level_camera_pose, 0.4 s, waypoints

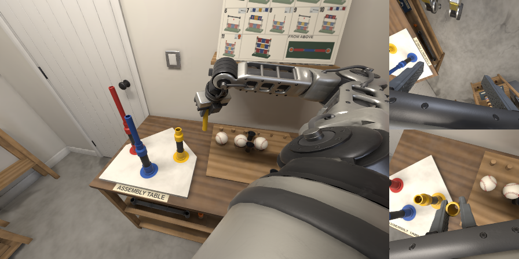R 44 287 447, -16 87 47, 94 -1 34, 20. L -302 16 -22, 0 100 0, -73 0 -68, 110. Base. Head -43 40. Camera 587, 0 64 77, 100 0 0
R511572362484587547594499534020 L425504245500600500427500432110 B500500500 E500500

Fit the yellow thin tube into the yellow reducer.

R487568363476587544588500548001 L424504245500600500427500432110
